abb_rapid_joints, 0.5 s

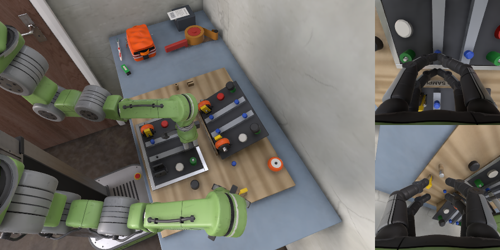R joints 25 -9 82 54 91 -162 -72, 515 -321 158, 24 20 -95, -64 77 0, 32, tips 19 -24 146, 18 24 147, -18 23 146, -18 -23 147. L joints -32 -1 88 16 47 -130 -14, 483 -54 69, 0 0 -100, 4 100 0, 0, tips 18 4 146, 18 -5 146, -18 -5 146, -18 5 146. Torso joints 619. Base. Camera 403 -411 856, 12 48 -87, 93 -37 -8
T_ROB_R: MoveAbsJ [24.8,-9.0,82.0,53.9,90.6,-161.7,-72.4], vmax, fine, tool0;
T_ROB_R: g_MoveTo 31.5;
T_ROB_R: Set_thumb [18.5,-24.0,146.3];
T_ROB_R: Set_index [18.4,23.6,146.9];
T_ROB_R: Set_middle [-18.4,23.3,146.3];
T_ROB_R: Set_ring [-18.4,-23.4,146.9];
T_ROB_L: MoveAbsJ [-32.0,-1.0,88.4,16.2,47.0,-130.0,-13.5], vmax, fine, tool0;
T_ROB_L: g_MoveTo 0.0;
T_ROB_L: Set_thumb [18.4,4.2,146.0];
T_ROB_L: Set_index [18.4,-5.3,146.2];
T_ROB_L: Set_middle [-18.4,-4.6,146.4];
T_ROB_L: Set_ring [-18.4,5.0,146.3];
Set_torso [619.4];
Set_base [0.0,0.0,0.0];

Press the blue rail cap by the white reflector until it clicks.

T_ROB_R: MoveAbsJ [24.7,-8.2,81.3,53.7,90.3,-161.5,-72.5], vmax, fine, tool0;
T_ROB_R: g_MoveTo 31.9;
T_ROB_R: Set_thumb [18.5,-24.3,147.1];
T_ROB_R: Set_index [18.4,23.5,147.0];
T_ROB_R: Set_middle [-18.4,23.4,146.3];
T_ROB_R: Set_ring [-18.4,-23.5,147.0];
T_ROB_L: MoveAbsJ [-31.8,-1.6,85.3,17.7,44.9,-126.6,-15.8], vmax, fine, tool0;
T_ROB_L: Set_thumb [18.4,-35.8,110.8];
T_ROB_L: Set_index [18.4,46.5,91.4];
T_ROB_L: Set_middle [-18.4,47.2,89.4];
T_ROB_L: Set_ring [-18.4,-46.8,89.4];
Set_base [0.1,0.0,0.0];
